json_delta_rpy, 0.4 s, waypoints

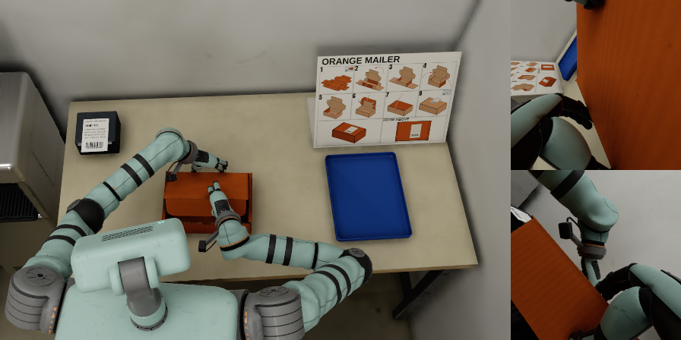R 421 -71 147, 45 16 -88, 84 26 48, 45, tips 13 10 105, 17 67 105, 3 67 105. L 551 -37 66, 12 2 -99, -12 99 1, 67, tips 11 1 105, 17 -79 105, 4 -79 105. Base. Camera -238 -185 1572, 47 1 -88, 6 -100 3

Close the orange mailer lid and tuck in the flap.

{"right": {"position": {"x": -14.6, "y": -2.0, "z": -21.8}, "rotation": {"roll": 3.6, "pitch": -13.4, "yaw": 2.1}, "grip": 0.34, "thumb": {"thumb_x": -0.1, "thumb_y": 5.8, "thumb_z": -0.6}, "index": {"index_x": 0.0, "index_y": -4.3, "index_z": 0.0}, "middle": {"middle_x": 0.0, "middle_y": -1.1, "middle_z": 0.0}}, "left": {"position": {"x": -2.1, "y": -1.4, "z": -1.9}, "rotation": {"roll": -0.2, "pitch": 0.0, "yaw": 0.0}, "grip": 0.82, "thumb": {"thumb_x": 4.6, "thumb_y": -1.1, "thumb_z": -0.1}, "index": {"index_x": 1.9, "index_y": 0.1, "index_z": -0.4}, "middle": {"middle_x": 0.0, "middle_y": 0.3, "middle_z": 0.5}}}
